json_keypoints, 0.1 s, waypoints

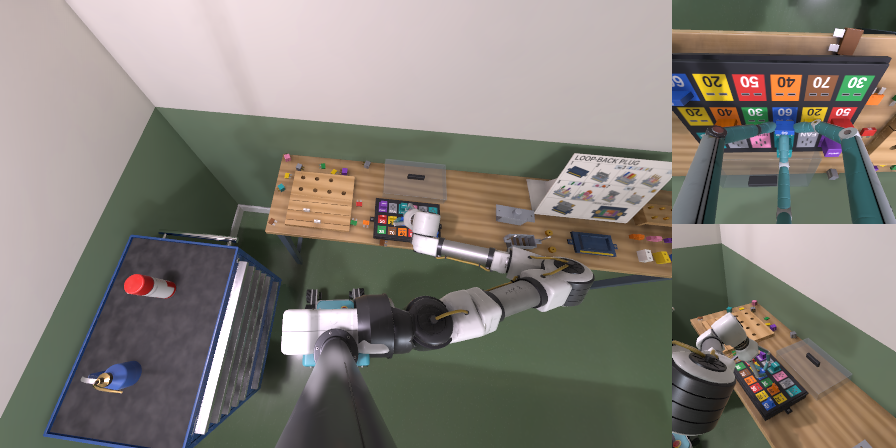R 460 -318 60, 45 -2 -89, 54 80 25, 18, tips 0 -20 199, 17 13 198, -5 3 195. Base. Camera 32 -11 1089, 36 0 -93, -1 -100 -1
{"arm": {"points": [406.2, -315.1, 166.9, 449.6, -333.4, 54.9, 470.1, -302.7, 64.3], "thumb": [0.0, -20.0, 198.6], "index": [16.9, 12.7, 198.2], "middle": [-4.6, 2.6, 194.8]}, "base": [0.0, 0.0, 0.000]}

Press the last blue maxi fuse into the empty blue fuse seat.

{"arm": {"points": [406.4, -314.0, 167.4, 448.1, -335.6, 54.7, 472.5, -299.7, 65.8], "thumb": [0.0, -23.4, 198.8], "index": [19.7, 13.4, 198.3], "middle": [-7.2, 3.9, 195.0]}, "base": [0.1, 0.2, 0.000]}
